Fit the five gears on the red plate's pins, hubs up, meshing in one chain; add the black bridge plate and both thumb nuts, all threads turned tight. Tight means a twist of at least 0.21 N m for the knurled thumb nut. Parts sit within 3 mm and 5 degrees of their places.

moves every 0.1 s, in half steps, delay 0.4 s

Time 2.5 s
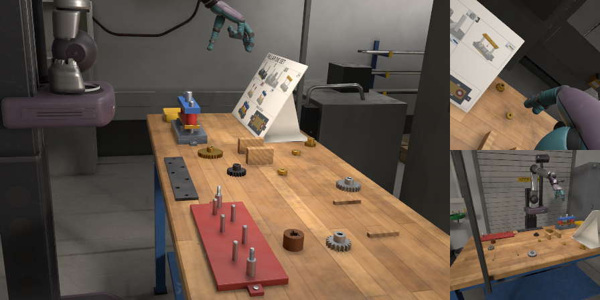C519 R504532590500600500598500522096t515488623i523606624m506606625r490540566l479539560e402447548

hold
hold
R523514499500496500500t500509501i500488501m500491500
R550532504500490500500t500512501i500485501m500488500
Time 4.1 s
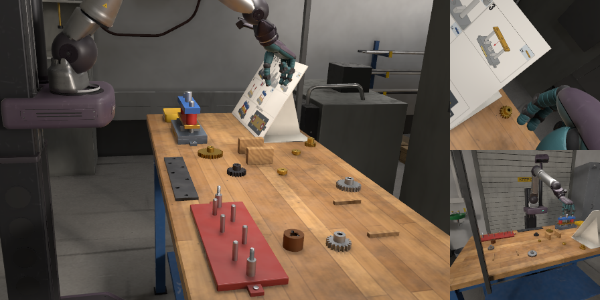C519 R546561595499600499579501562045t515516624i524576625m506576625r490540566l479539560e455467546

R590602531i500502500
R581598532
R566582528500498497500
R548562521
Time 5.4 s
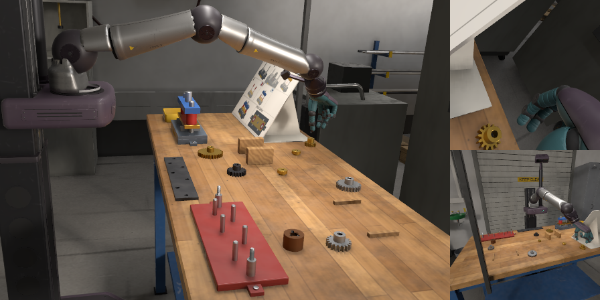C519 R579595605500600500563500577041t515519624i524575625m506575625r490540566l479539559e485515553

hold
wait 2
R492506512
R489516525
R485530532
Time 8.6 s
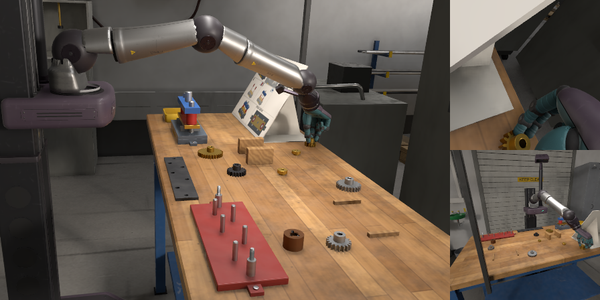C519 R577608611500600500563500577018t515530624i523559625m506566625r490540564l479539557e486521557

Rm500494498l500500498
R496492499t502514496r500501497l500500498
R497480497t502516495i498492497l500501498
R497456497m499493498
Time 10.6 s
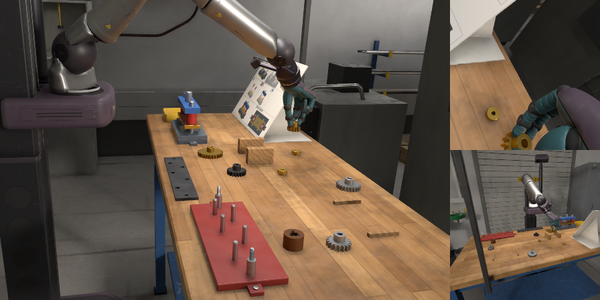C519 R551582563500600500568500573013t515532624i524558625m506562625r490543556l478542551e465482521

R425498367500504503500
R427500369502506501500
R425500367500506500500
R425498367500506500500
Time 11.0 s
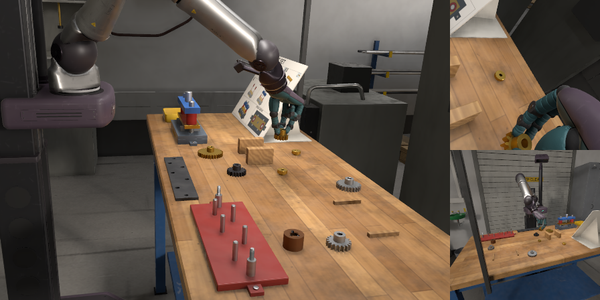C519 R537582537500600500570500571013t515532624i524558625m506562625r490543556l478542551e450478503

R425498367
R427498369500504500500
R427498369500504500500
R425498367500504500500
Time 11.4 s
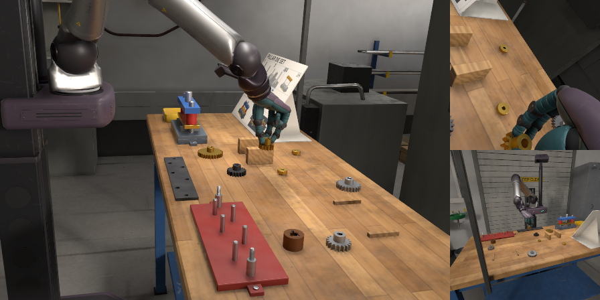C519 R525582514500600500573500569013t515532624i524558625m506562625r490543556l478542551e437477492

R425500367499504502500
R427502371499504502500
R430506377
R438514395500502500500
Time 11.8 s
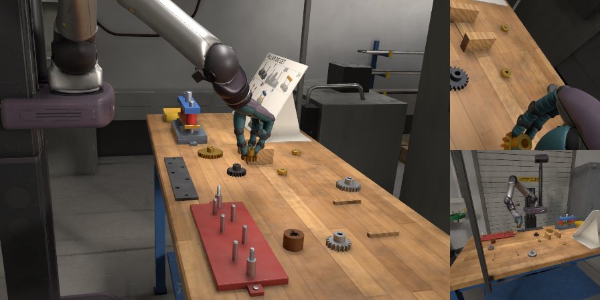C519 R514582494500600500574499567013t515532624i524558625m506562625r490543556l478542551e427478486

R453522421
R470522452
R484514478
hold
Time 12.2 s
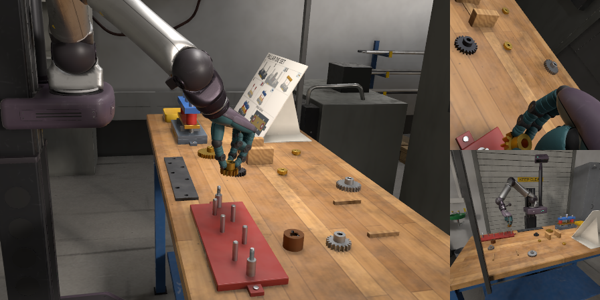C519 R501583469500600500576500565013t515532624i524558625m506562625r490543556l478542551e416482478

hold
hold
hold
Rt502518494i498490496
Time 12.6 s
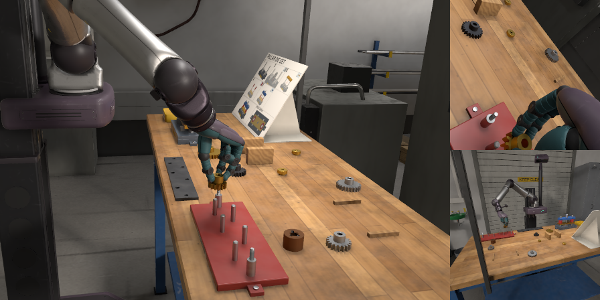C519 R497587463500600500576500565013t515532624i524558625m506562625r490543556l478542551e414486476

R500496503
hold
hold
R500498503
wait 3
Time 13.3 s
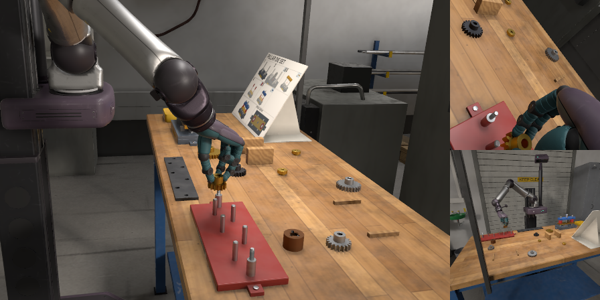C519 R498587463500600500576500565013t515532624i524557625m506562625r490543556l478542551e414485476

R496502507
R494508513500498500500
R493520517500496500500
R494530516500496500500
R495534514500496500500
R496532510500496500500
R498520506
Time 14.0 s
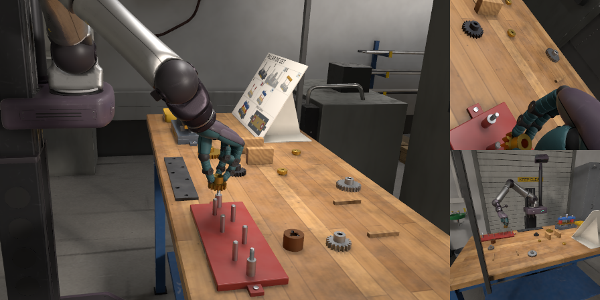C519 R497588464500600500575500566013t515532624i524557625m506562625r490543556l478542551e414486476

hold
hold
hold
hold
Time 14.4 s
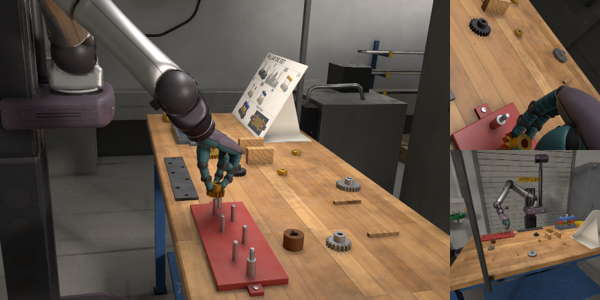C519 R497593466500600500574500568013t515532624i524557625m506562625r490543556l478542551e415489474

R499502502
R499508502
R499512502
R499512502
R499512502
R499512502
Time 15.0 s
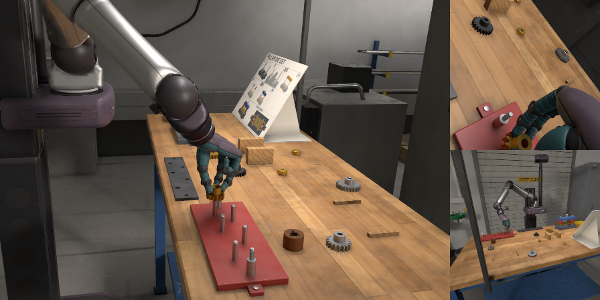C519 R497594466500600500574500568013t515532624i524557625m506562625r490543556l478542551e415489474

R499512502
R499512502
R499512502500498500500
R499512502
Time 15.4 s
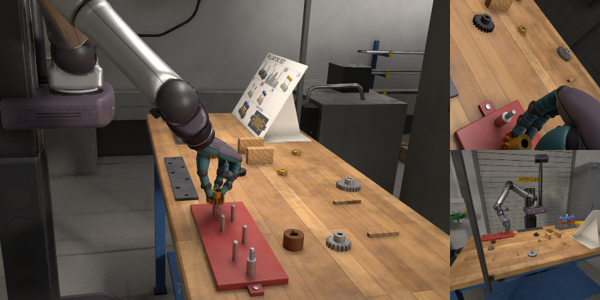C519 R497597466500600501574500568013t515532624i524557625m506562625r490543556l478542551e416490473

R499512502
R499512502
R499510502
R499512502
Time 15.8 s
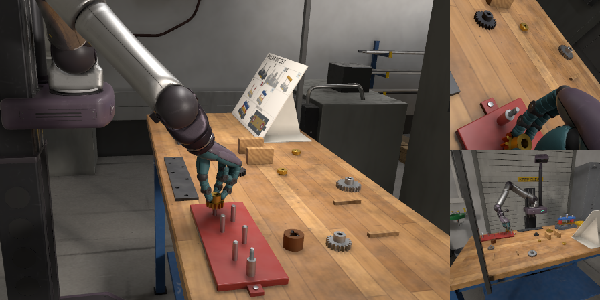C519 R497599466500600501573500568013t516532624i524557625m506562625r490543556l478542551e416493472

R499512502
R499512502
R499512502
R499510502
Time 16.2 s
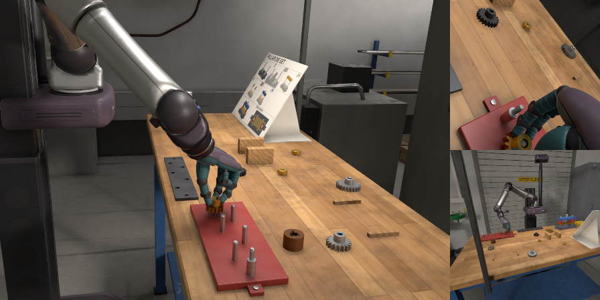C519 R497601466500600501573500568013t516532624i524557625m506562625r490543556l478542551e417494471

Rt501518494i497489496
R499504502
hold
hold
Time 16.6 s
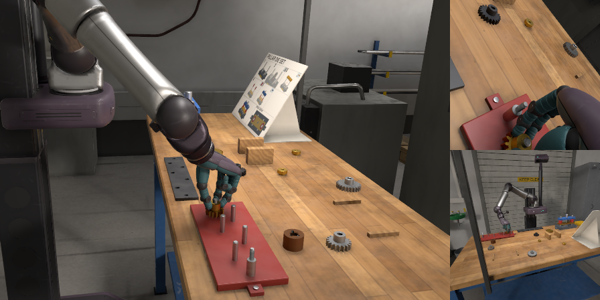C519 R497604466500600501573500568013t516532624i524557625m506562625r490543556l478542551e417495471

Rt501509497i499495498m500496498
R500502500t501500500i501500500m500499500
R500500500t500498500i500502500m500502500
R500494500t500496500i500504500m500504500
R499468502t499490500i500514500m500511500r500499502l500499501
R503438505t499487500i501519500m500513500r501497503l501497503
R522410517500502500500t500492500i500513500m500509500r500498506l500499504
R544400531500504500500i500505500r500499504l500499503
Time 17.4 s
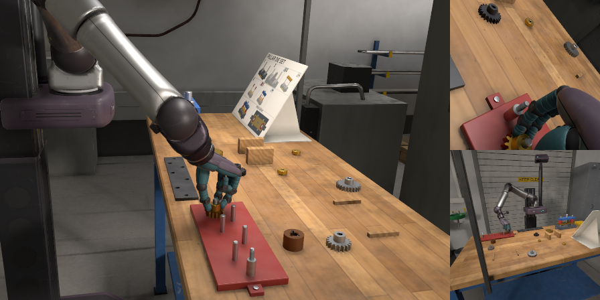C519 R497604466500600501573500568018t516529624i524560625m506564625r490543556l478542551e417496470

R575412548500508500500r500500503l501499506
R597432562500508500500r500500502
R614460571500510500500r500500502
R622478573500510500500m500500501r500500502
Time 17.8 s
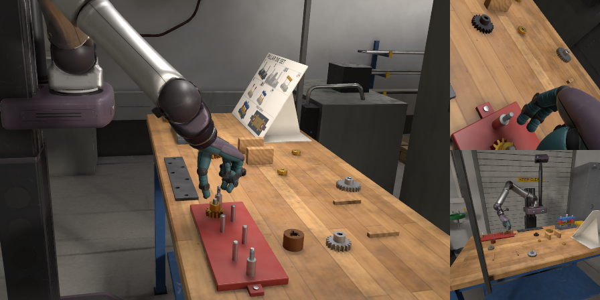C519 R499594468500600500573500568043t515518624i524576625m506576625r490540560l478540554e416490473

R624490574498512499500r500500502
R622494576498512499500r500500502
R622498576498512499500r500500502
R622498576498512499500
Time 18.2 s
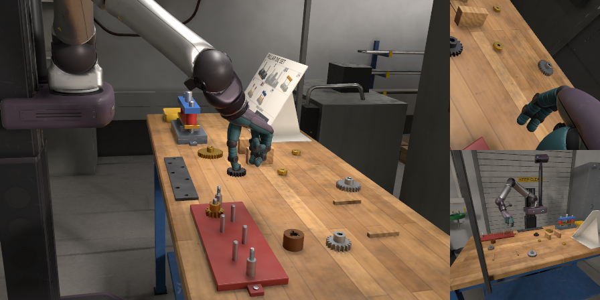C519 R518583479499600500577500563043t515518624i524576625m506576625r490540564l479539559e428484481

R622498576498512499500
R622496576500510497500
R622498576500510497500
R622500576498510499500
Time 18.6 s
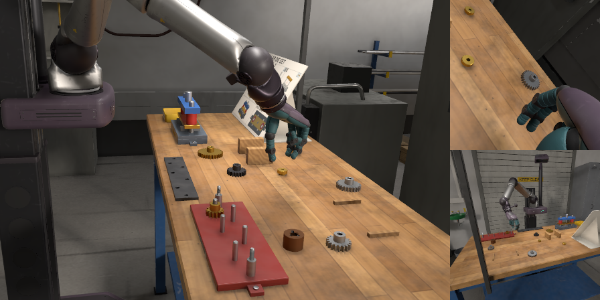C519 R537582490499600500581501559043t515518624i524576625m506576626r490540566l479539559e440486486

R622508576498510499500
R618518575498510499500
R606540567498510499500
R587560555
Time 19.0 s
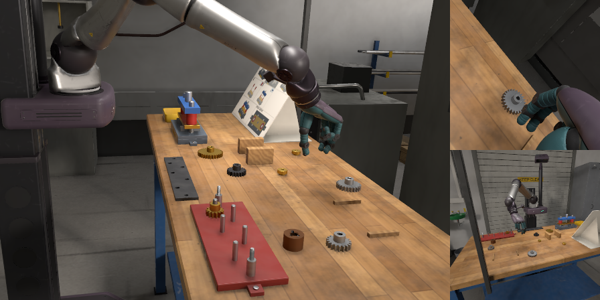C519 R562583505499600500585500553043t515518624i524576625m506576626r490540566l479539559e461494499

R557568535500504497500
R528564517
R509542505500502497500
hold
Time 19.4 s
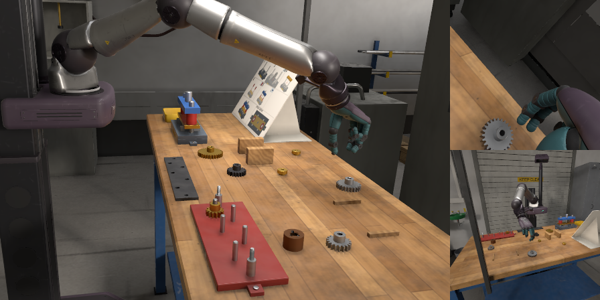C519 R581588517499600500588501548043t515518624i524576625m506576626r490540566l479539559e475508511

hold
R497500500
hold
hold
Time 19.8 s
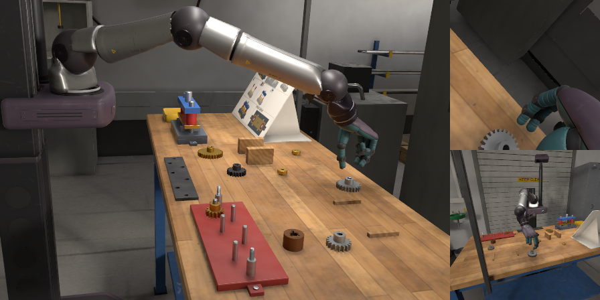C519 R585597519500600500588500547043t515518624i524576625m506576626r490540566l479539559e479516513

hold
hold
R496498499
hold
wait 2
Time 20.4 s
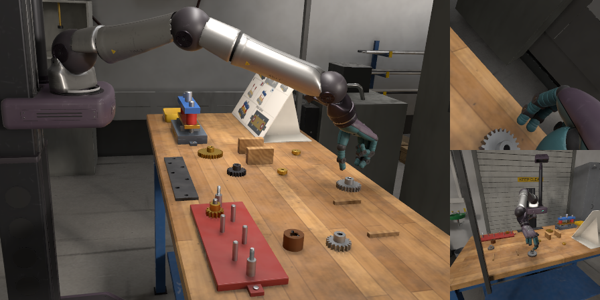C519 R585597519500600500588500547043t515518624i524576625m506576626r490540566l479539559e479516513

R499514502t500504500i500496500m500495499
R499532502
R497544503t500504500i500496500m500495500
R497544503t500503500i500496500m500496500
R499534502t500503500i500496500m500496500
